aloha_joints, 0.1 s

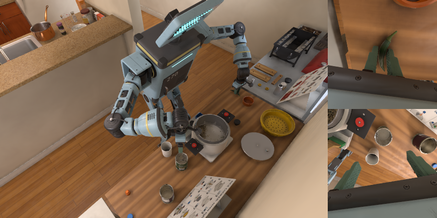R joints 97 61 -69 111 89 -103 5, 440 -320 310, 0 0 -100, 71 -71 0, 100. L joints 80 77 -106 107 68 -52 31, 329 442 14, 0 0 -100, -14 -99 0, 20. Torso joints 474. Base. Camera 782 -664 1209, -49 37 -79, 67 74 -7
[1.395, 1.336, -1.844, 1.865, 1.189, -0.911, 0.539, 0.18, 1.690, 1.062, -1.207, 1.946, 1.561, -1.790, 0.080, 0.91, 0.474, 0.000, 0.000, 0.000]

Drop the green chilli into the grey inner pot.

[1.394, 1.337, -1.844, 1.865, 1.188, -0.911, 0.539, 0.15, 1.690, 1.062, -1.207, 1.946, 1.561, -1.790, 0.080, 0.91, 0.474, 0.000, 0.000, 0.000]
